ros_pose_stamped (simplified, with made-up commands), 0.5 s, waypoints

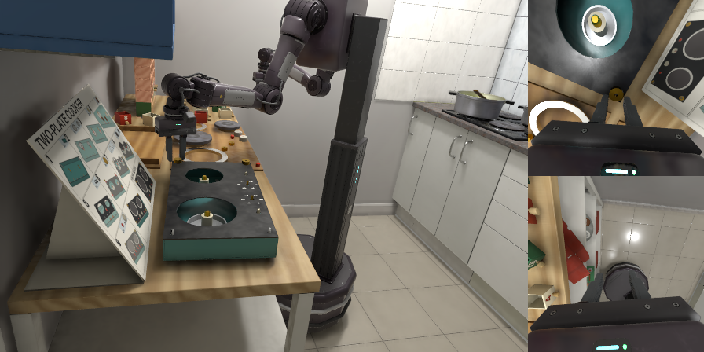R 466 -280 99, 0 0 -100, -62 -78 0, 46. L 232 670 79, 0 0 -100, 50 87 0, 27. Base. Camera -479 1482 496, 41 -82 -40, -87 -48 10
right_pose: {position: {x: 0.4665, y: -0.2800, z: 0.0986}, orientation: {x: 0.944, y: -0.329, z: -0.002, w: 0.001}}
right_gripper: {position: 0.0458}
left_pose: {position: {x: 0.2319, y: 0.6697, z: 0.0790}, orientation: {x: -0.256, y: -0.967, z: 0.001, w: 0.002}}
left_gripper: {position: 0.0268}
base: {forward: 0.0000, left: 0.0000, turn_left: 0.000}

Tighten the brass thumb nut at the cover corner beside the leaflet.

right_pose: {position: {x: 0.4648, y: -0.2779, z: 0.1002}, orientation: {x: 0.944, y: -0.329, z: -0.002, w: 0.000}}
left_pose: {position: {x: 0.2108, y: 0.6776, z: 0.0781}, orientation: {x: -0.256, y: -0.967, z: 0.001, w: 0.000}}
base: {forward: 0.0001, left: -0.0003, turn_left: 0.001}
